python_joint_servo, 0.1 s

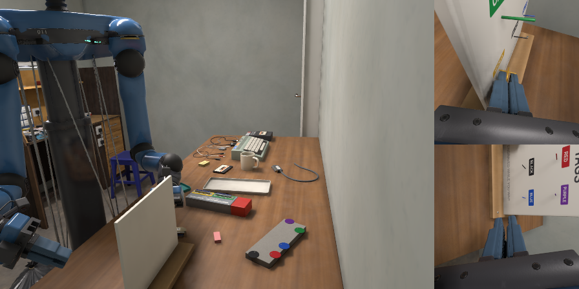R joints 22 15 95 54 -95 27, 580 -220 139, 41 71 -58, 38 44 81, 9. L joints -9 -2 105 34 -56 136, 555 34 87, 62 -57 -54, -70 -71 -6, 6. Torso joints 632. Camera 1209 -304 521, -74 62 -27, 65 76 -5
right.servo_j([0.378, 0.257, 1.659, 0.947, -1.654, 0.475])
right.gripper.move(0.009)
left.servo_j([-0.163, -0.037, 1.837, 0.588, -0.974, 2.371])
left.gripper.move(0.006)
torso.move(0.632)

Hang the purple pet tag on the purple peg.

left.gripper.move(0.008)
